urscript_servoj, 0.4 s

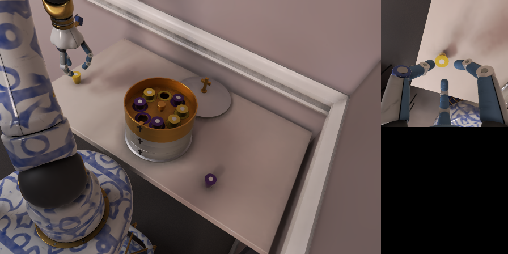R joints -59 32 -18 94 11 56 134, 404 347 74, 0 -1 -100, -13 -99 1, 43, tips 0 -30 147, 26 15 147, -26 15 146. Torso joints 449. Base. Camera -44 -277 664, 60 23 -77, 51 -85 14
servoj([-1.0278, 0.5523, -0.3228, 1.6463, 0.1955, 0.9786, 2.3402])
rq_move(177)
set_thumb([0.000, -0.030, 0.147])
set_index([0.026, 0.015, 0.147])
set_middle([-0.026, 0.015, 0.146])
set_torso([0.449])
set_base([0.000, 0.000, 0.0000])

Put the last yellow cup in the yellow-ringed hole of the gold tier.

servoj([-1.0293, 0.5775, -0.3190, 1.6547, 0.2163, 0.9355, 2.3625])
set_middle([-0.026, 0.014, 0.146])
set_base([0.000, 0.000, 0.0001])
